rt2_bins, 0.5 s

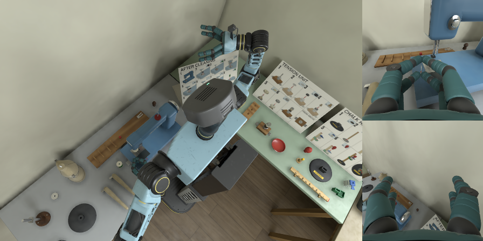R 303 -265 619, 78 56 -28, 61 -79 10, 112, tips 19 -66 131, 19 66 131, -19 66 131, -19 -66 131. L 242 203 101, 95 -23 -20, -23 -97 0, 0, tips 19 5 131, 19 -8 131, -19 -12 130, -19 4 130. Base. Camera -2 308 1290, 18 -35 -92, -73 -68 12

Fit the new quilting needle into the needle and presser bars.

0 128 128 128 128 128 128 0 128 128 128 128 128 128 128 128 128 128 128 128 189 152 127 139 163 72 255 128 128 127 128 127 128 128 128 128 128 128 128 128 128 128
